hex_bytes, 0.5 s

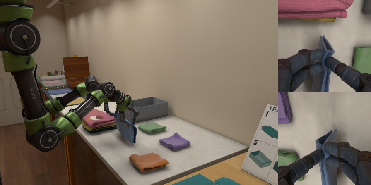R -51 409 1144, 25 96 14, -84 29 -46, 0, tips 0 -8 142, 12 8 144, -12 8 145. L -157 409 1333, 22 96 19, 84 -28 46, 1, tips 0 9 142, 12 -9 144, -12 -9 144. Base. Camera 538, -1 21 98, 100 3 0

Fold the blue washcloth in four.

8026CB8CFA7B7F7800FFE8008008008008008008008008007ED9578DA5837FF812FFF800800800800800800800800800800800800
